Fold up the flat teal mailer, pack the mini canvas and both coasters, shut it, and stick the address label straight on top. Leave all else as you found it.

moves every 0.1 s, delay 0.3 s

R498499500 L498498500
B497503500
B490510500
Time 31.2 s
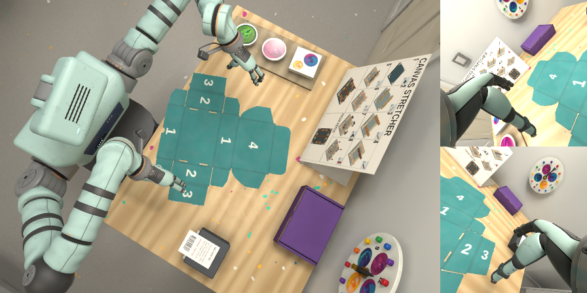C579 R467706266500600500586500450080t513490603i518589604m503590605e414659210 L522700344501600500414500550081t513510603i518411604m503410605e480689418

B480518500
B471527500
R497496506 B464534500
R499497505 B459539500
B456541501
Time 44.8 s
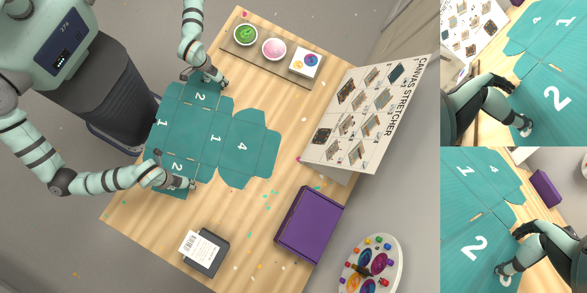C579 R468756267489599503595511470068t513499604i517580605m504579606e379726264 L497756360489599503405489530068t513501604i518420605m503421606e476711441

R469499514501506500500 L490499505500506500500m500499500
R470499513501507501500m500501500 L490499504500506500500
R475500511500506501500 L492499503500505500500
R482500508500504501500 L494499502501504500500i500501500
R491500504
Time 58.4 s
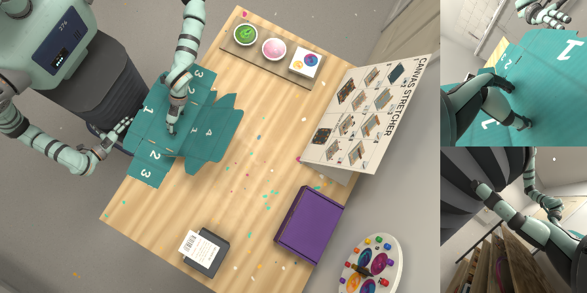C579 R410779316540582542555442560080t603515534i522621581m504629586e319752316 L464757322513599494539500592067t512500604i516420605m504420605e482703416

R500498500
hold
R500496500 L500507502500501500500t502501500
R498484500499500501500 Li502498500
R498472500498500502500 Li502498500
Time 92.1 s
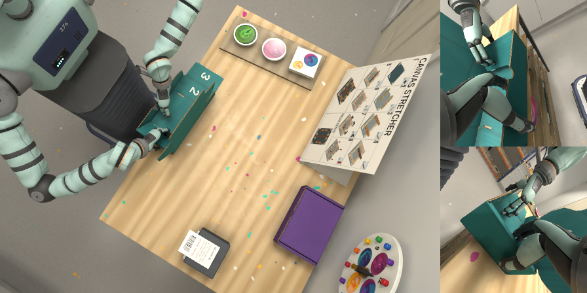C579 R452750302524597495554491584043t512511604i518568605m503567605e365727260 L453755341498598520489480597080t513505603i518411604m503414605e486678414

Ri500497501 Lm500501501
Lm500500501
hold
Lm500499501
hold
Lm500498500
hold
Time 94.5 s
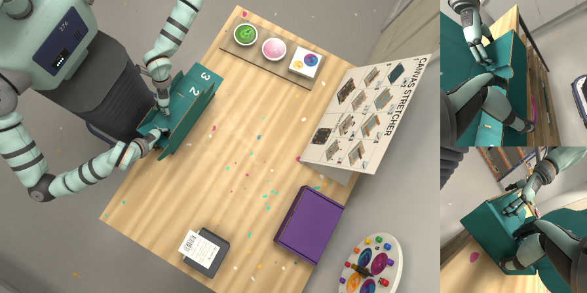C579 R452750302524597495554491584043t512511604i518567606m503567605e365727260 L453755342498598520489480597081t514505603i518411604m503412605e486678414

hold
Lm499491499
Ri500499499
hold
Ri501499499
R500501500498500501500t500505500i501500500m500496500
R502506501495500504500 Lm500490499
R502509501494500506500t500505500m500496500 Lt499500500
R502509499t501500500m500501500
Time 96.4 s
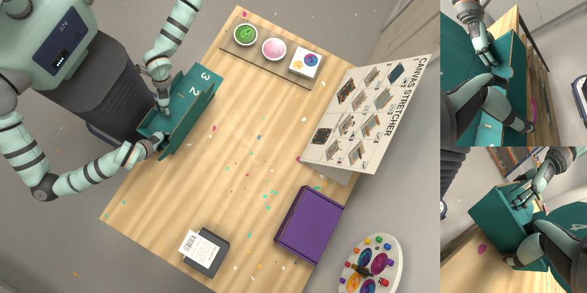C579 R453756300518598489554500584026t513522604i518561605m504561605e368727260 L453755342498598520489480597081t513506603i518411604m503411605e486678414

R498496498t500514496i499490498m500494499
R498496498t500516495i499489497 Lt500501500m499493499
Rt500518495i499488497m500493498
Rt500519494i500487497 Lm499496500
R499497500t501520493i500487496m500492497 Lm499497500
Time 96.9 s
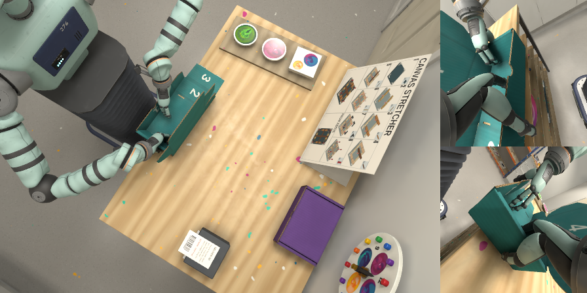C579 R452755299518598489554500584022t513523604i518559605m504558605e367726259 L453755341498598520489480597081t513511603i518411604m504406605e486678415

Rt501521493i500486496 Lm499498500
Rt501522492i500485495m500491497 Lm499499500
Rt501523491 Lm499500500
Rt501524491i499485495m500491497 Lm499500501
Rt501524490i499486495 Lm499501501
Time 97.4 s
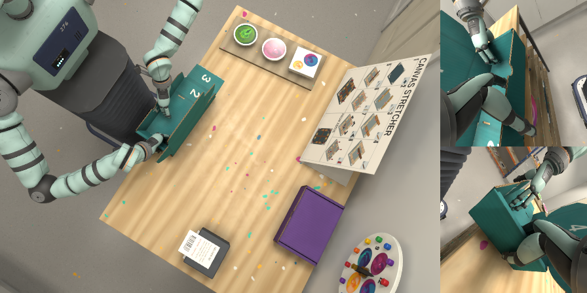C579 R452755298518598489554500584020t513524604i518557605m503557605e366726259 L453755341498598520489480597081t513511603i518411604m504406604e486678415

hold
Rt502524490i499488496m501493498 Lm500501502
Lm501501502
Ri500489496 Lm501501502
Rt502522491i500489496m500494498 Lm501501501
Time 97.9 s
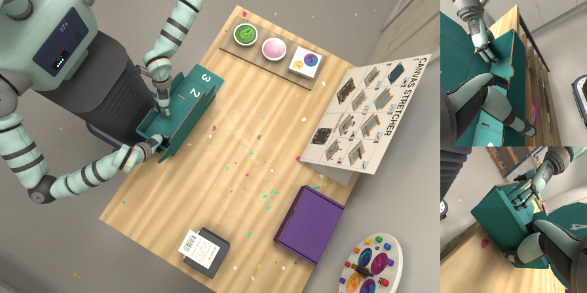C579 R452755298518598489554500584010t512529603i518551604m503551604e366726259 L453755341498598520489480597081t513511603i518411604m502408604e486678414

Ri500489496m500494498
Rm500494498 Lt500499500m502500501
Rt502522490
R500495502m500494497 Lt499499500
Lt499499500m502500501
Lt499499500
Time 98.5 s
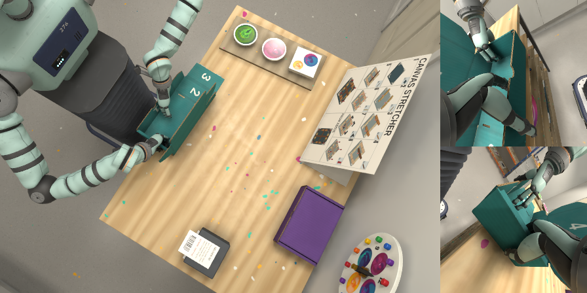C579 R452755298518598489554500584004t512532603i518548603m504549604e366726259 L454755341498598520489480597081t513511603i518411604m502410605e486678415

Lt500498500m503500501
hold
Lt500497501
Lt500497501
Lt500496501
hold
Lt500499500
R500498503498500496500t502520492i499491497 Lm503501501
R499501503494500491500t502518492i499492497m500495498e490512508
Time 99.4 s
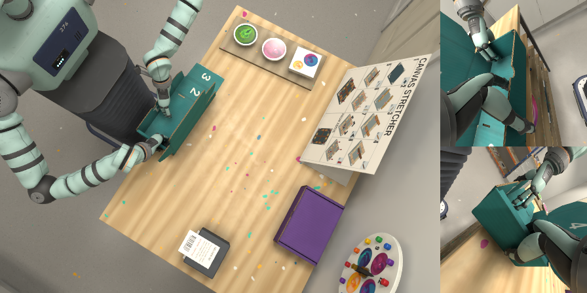C579 R452755298518598489554500584004t512532603i518548604m504549604e366726259 L454755341498598520489480597081t513506604i518411604m503410605e486678415

R498502503492500487500t502517493i500493498 Lm503501500
R497501504491500485500
R498501504490500485500
R498503503491500486500t502516494i499494498m500495498 Lm503501501
R498504503492500487500
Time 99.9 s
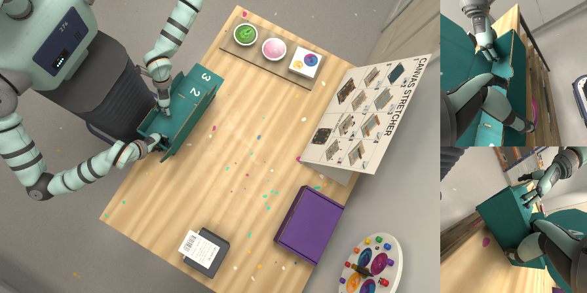C579 R452756298532593480554499584004t512532603i518548604m504549604e362730261 L454755341498598520489480597081t513506603i518411604m503410605e486678414

R499505503492500488500
R499508502493500490500
R498510501494500491500t502517493i500494497m500497498 Lm502502502
R498512500495499492500
R499514500495498492500
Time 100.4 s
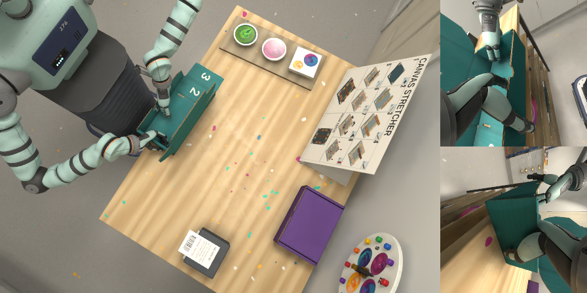C579 R452756298551579467554500584005t513530604i517547604m503547604e353737267 L453755341498598520489480597081t514506603i518411604m504410605e486678414

R499513499496498494500
R499512498498498496500
R500509498501498499500 Lm501502502
R500505498504498503500i499495498
R500501498506498506500e506495494 Lm500502501
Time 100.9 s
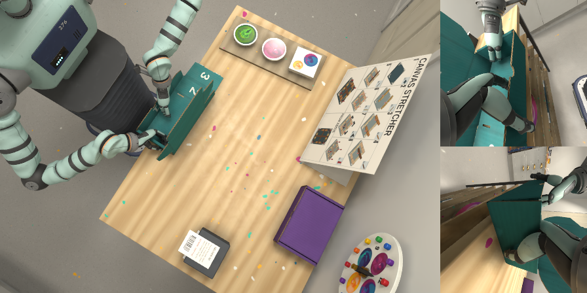C579 R451755299554576464555501583005t512529604i518546603m503547603e352739269 L453755342498598519489480597081t514506603i518411604m505410605e486678414

R501498498508499509500
R501497499506499507500t503516494 Lm499501501
R500498500503499503500t503515494i500492497
hold
Lm499500501
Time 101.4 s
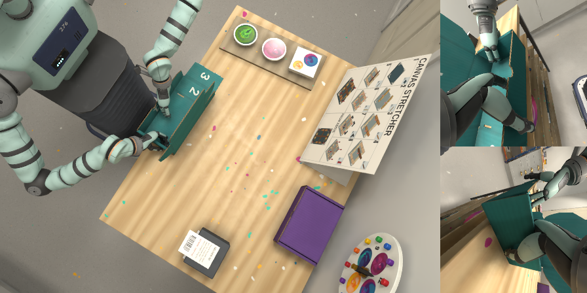C579 R452756298541587473555500584004t512531603i517548604m503549604e357735265 L453755341498598520489480597081t513506603i518411604m505411605e486678414

hold
hold
hold
Lm499499500
hold
hold
hold
Lm499499501
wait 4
Rt502514495 Lm498499501
hold
Lm498498501
Rt502515494i499490496m501495498 Lt500502500
Lt500504500
hold
Lt500503500m499498500
hold
L500503503
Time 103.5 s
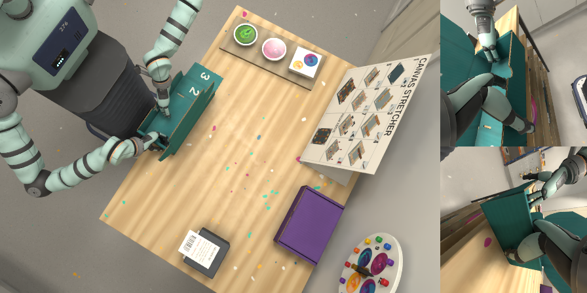C579 R451756298540588475554500584004t512531604i517548604m504549604e358734264 L453755341498598520490480597081t513509603i518411604m503411606e486678414

L501498509t499499500
L502494517
L501494524
L497497527m501501500
L493499523
L491499516m501501500
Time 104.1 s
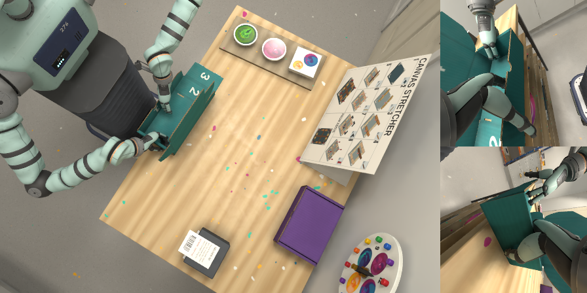C579 R452756298540588475554499584004t512531604i517548604m504548604e358734264 L454754345498598521489479597081t513511603i518411604m503409605e487677418

L493499508m500501500
L498497503
L502492500
L503488499
L502491500
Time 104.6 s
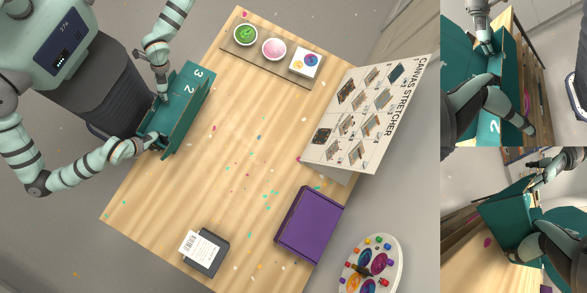C579 R452756298540588475554500584004t511531604i517547604m504549604e358734264 L451753355497598522490478597081t512511603i518411604m503410605e486676426

hold
hold
Rt503514495
Rt502507498i500496498m500497499
Rt500499500i500501500m500500501
Rm500501500
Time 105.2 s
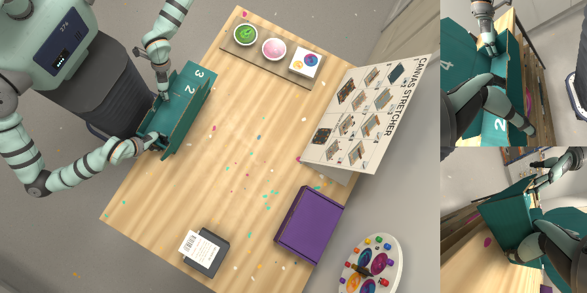C579 R452756298540588475554500584005t511531604i517547604m504549604e358734264 L453750355497598522490478597081t512511603i518411604m503410605e486673427

Rt500499500i500502500m500502500
Rt500499499i500502500m500503499
Rt500497500i500503500m500504500
Rt501489500i500510501m500510501
Rt501484500i500516501m500510501
Rt501481500i501519501m500514501
Rt501483500i501519500m500516501
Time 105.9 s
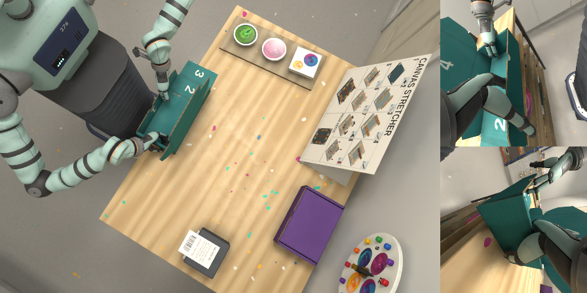C579 R452756298540588475554500584012t511527604i517551604m504553604e358734264 L453750355497598522490478597081t512511603i518411604m503410605e486673427

Rt501482501i501520501m500520501
Rt501485500i500515500m500518501
R500494501500499501500t501489499m500515499 L499495501t500495502i500503501m500504500
R502476504504497507500t500492498i500505498m500509499 L499478501t500489502i500509501m500509500
R505461508508496514500 L503464502498500499500t500487501i500511501m500512500
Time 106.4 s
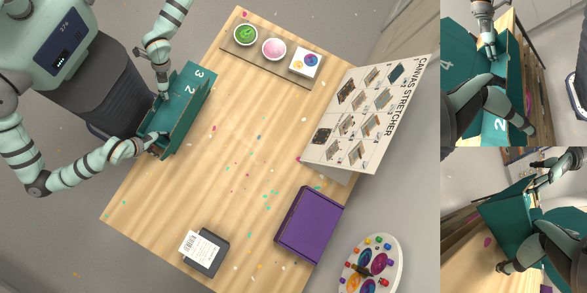C579 R452756298540588475554500584067t512500605i518582606m504577606e358734264 L453750355497598522490478597081t512511603i518411604m503410605e486673427

R508459514509502515500 L517466506492502499500i500512500m500512500
R509466520509510514500 L533475511486505500500t501493500i500511500m500512500
R509479526508519510500t500499500 L545487516480507500500i500511500m500512500e481497559
R509492526505524506500 L550497518478509500500i500511500m500512500
R505505518503518503500 L543503516482510500500t500499498i500511500m500512500
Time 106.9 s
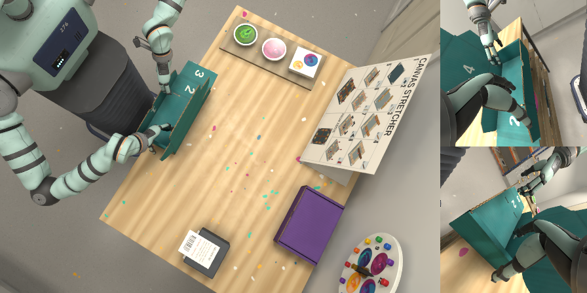C579 R454742303523596485555500584080t513490603i517586605m504589605e370722258 L458737356498599514492486599061t512498605i518425606m503424605e484665434

R502514509502510502500e502506505 L535506511486511499500t499493499i500512500m500512500e492517521
R501518504502507501500e499515511 L531507507488511499500t500490500i500512500m500512500e495533517
R500522503501505500500 L534509508487514501500t500489500i500506500m500506500e496546513
R499529503 L543512509483520503500t500489500i500504500m500504500e499562502
R499532502500500500500 L548515504480522504500t500488500e504572482
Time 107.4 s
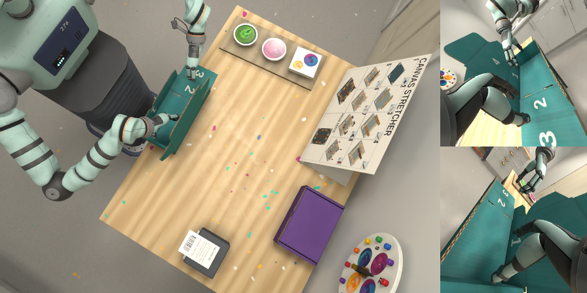C579 R457742313509599488576501565080t512489603i518586605m504589605e380720260 L479737362497599484508516598040t513493605i518440606m503440606e475667457

R500528500 L546516490481519504500t500497499i500504499m500503499e508571458
R499519499 L534514484487513503500t501486496i499511496m500506498e507555451
R498508498 L513509489495506502500t500496500i500500499m500500499e503527470
L500502495t500492498i500503499m500502499e502508490
Ri501504499m500500501 Lt499504502i501494502m500497501
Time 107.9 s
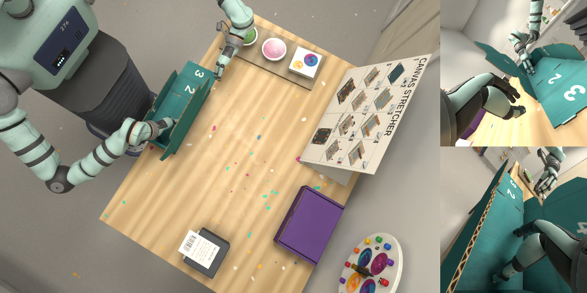C579 R458757314509599488579500561080t513489603i518586605m504589605e376730266 L505745362479587456537548579015t513477604i518449605m503449605e476700452

Lt500498500i500499501m500500501
Rt501500500m500500502 Lt500502501i500496501m500498501
Ri501502499
Rt502500500 L499499497
Rm500499502
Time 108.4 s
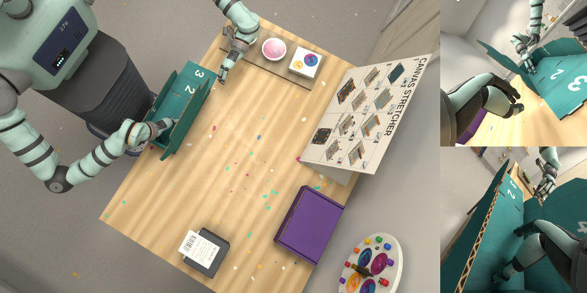C579 R457758314510599489579499561080t512490603i518589604m503590604e375731267 L507747360477586455539550577009t513472604i518450605m503450605e477706445

Ri500499501
hold
hold
hold
hold
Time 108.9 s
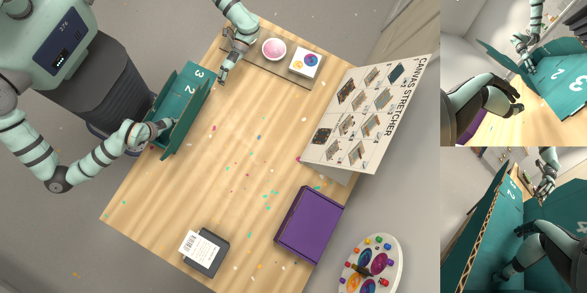C579 R457758314511599489579498562080t512490603i518590604m503590605e375731267 L506747360477586455539550577011t513472604i518448605m503449605e477707444

Rt502501499
hold
Rt502502500
Rt504503501
Rt504505502
Rt502505502
hold
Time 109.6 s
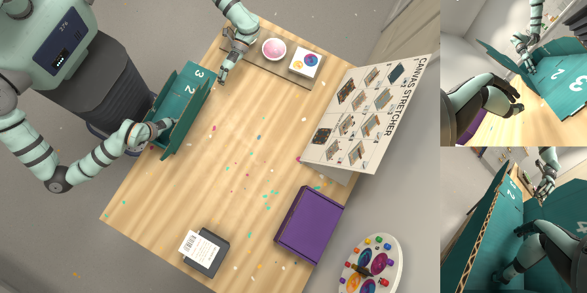C579 R457758314511599489579498562080t513490602i518590604m503590605e374731267 L506747360477586455539550577011t513472604i518448605m503449605e477707444

hold
Rm501498501
hold
hold
Rt501504500
hold
Rt500504501m500498501
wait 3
Rm500498501
hold
hold
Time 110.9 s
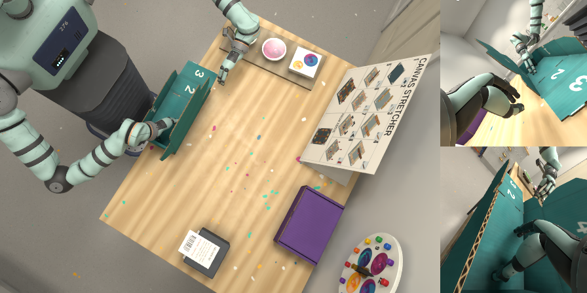C579 R457758314510599489579499561080t514491603i518590604m503590605e375731267 L506747360477586455539550577011t513472604i518448605m503449605e477707444

Ri499499500
Rt500504500
hold
Rm501497501
hold
Rt500503501
hold
Rm501497502
Rt499504501i501499500
Rm501497502
Ri501498500
Ri500499501
L498500496
L492503484498500501500e497513491
Ri500501500 L486505475497501501500e494523486
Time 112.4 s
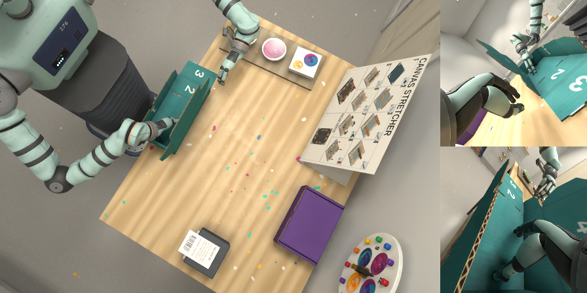C579 R457758314510599489579499561080t513492603i518587604m503590605e375731267 L506747360477586455539550577011t513472604i518448605m503449605e477707444

Ri500502499 L482506474497501501500e491526487
Ri500502499 L478505481497500501500e488525494
Ri500503499 L474502498e484521510
L471500511500499499500e483514524
L468499509500498497500
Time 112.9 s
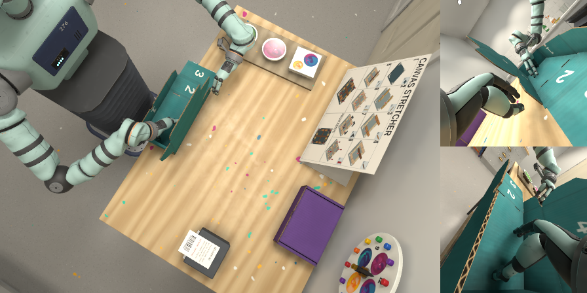C579 R457758314510599489579499561080t513492603i518587605m503590605e375731267 L500749350475584452539554574011t513472604i518448605m503449605e475715440

Ri500502499 L466498500502497493500i500501500
Ri499500500 L468497488510497487500
Ri500499500 L472497478515497483500
L479497473512497485500
L486498473508498489500
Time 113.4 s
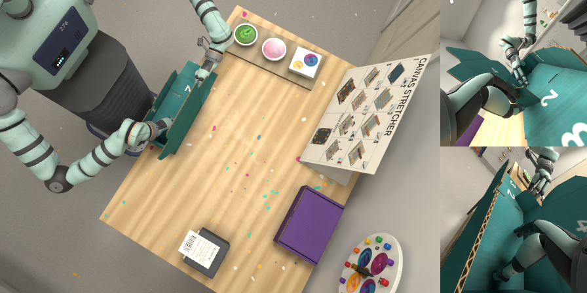C579 R457758314510599489579499561080t513492603i518589604m503590605e375731267 L483749351485587454540548578011t513472604i517449605m503449605e466721450

L493500475504499494500m500498500
Rm501496501 L498501480
L500500489
L500495500m500498501
Rm501496502 L499482513
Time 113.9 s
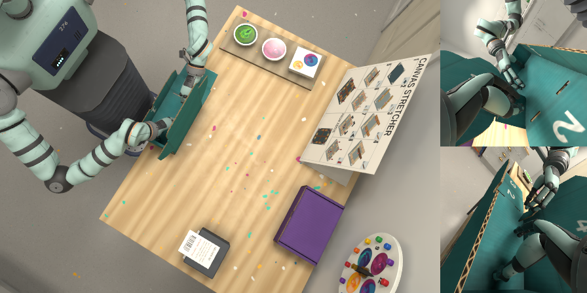C579 R457758314510599489579499561080t513492603i518589604m503590605e375731267 L476749338505595468545526586011t513472604i517449605m503449605e474714443

L500470523499500502500m500499501
L502466530496501507500
L500470536493503511500m500501500
L487484543491504513500
L474497547490504514500
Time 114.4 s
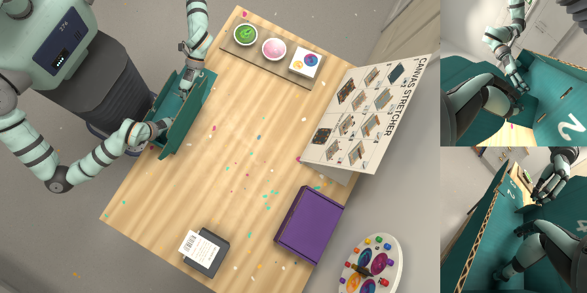C579 R457758314510599489579499561080t513492603i518589604m503590605e375731267 L476741343503594467544529585012t513472604i517449605m503447606e475710446

L467503546491504514500
L464507539493504511500
L461513526496502506500
L466520514499501503500
L483528504
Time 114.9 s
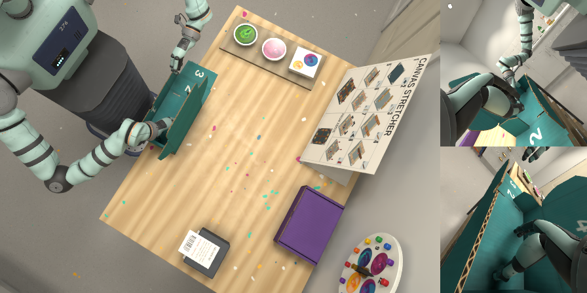C579 R457758314510599489579499561080t513492603i518589604m503590605e375731267 L466735364481587454540550577011t513472604i517449605m503448606e461708469

L502529497
Rm501495501 L518519492
L527508487
L528501480
L522498473504500498500
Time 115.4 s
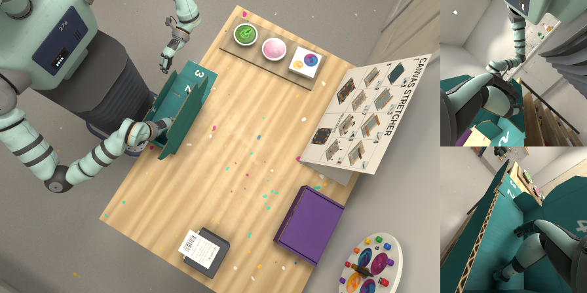C579 R457758314510599489579499561080t513492603i518589604m503590605e375731267 L455748371475583451538555574011t513472604i517449605m503448606e449715475

Ri500498501 L511496466513500493500
Rm502496502 L501495463519500490500
Rt500504501 L491496466517499491500
Ri500501500 L484497472512499493500
L482498479506500496500
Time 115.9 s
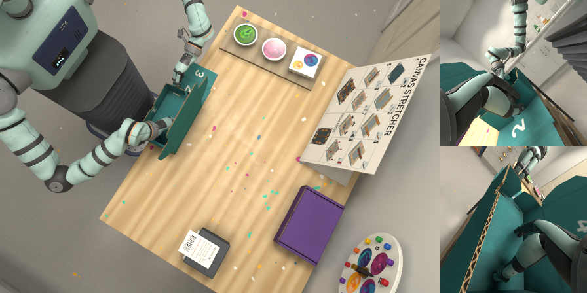C579 R457758314510599489579499561080t513492603i518589604m503589605e375731267 L465750359478589459541546578011t513472604i517449605m504449605e462717462

L484500486i500498500
L490500493
L500495499i501498501
L510482507
L518471514498500501500
